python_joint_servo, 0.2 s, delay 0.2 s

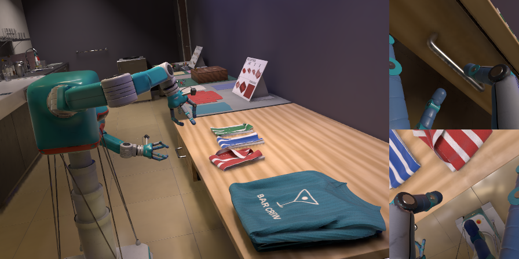R joints 82 70 -68 116 -99 78 58, 492 -247 995, 37 6 -93, -92 -13 -37, 43, tips 0 -28 123, 93 0 111, 0 28 123, -95 0 110. L joints -3 28 -50 104 -71 -49 -85, 410 198 715, 98 0 -20, 20 1 98, 36, tips 0 25 123, 92 0 112, 0 -24 123, -96 0 109. Torso joints 409. Base. Camera 324 -1601 1357, 13 95 -29, 98 -17 -11
right.servo_j([1.439, 1.226, -1.185, 2.022, -1.730, 1.354, 1.005])
right.gripper.move(0.043)
right.move_thumb(0.000, -0.028, 0.123)
right.move_index(0.093, 0.000, 0.111)
right.move_middle(0.000, 0.028, 0.123)
right.move_ring(-0.095, 0.000, 0.110)
left.servo_j([-0.056, 0.480, -0.867, 1.810, -1.234, -0.863, -1.479])
left.gripper.move(0.036)
left.move_thumb(0.000, 0.025, 0.123)
left.move_index(0.092, 0.000, 0.112)
left.move_middle(0.000, -0.024, 0.123)
left.move_ring(-0.096, 0.000, 0.109)
torso.move(0.409)
base.move(0.000, 0.000, 0.000)

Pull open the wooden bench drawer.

right.move_index(0.096, 0.000, 0.108)
right.move_ring(-0.097, 0.000, 0.108)
left.servo_j([0.019, 0.442, -0.850, 1.686, -1.261, -0.831, -1.414])
left.gripper.move(0.038)
left.move_index(0.096, 0.000, 0.108)
left.move_middle(0.000, -0.026, 0.123)
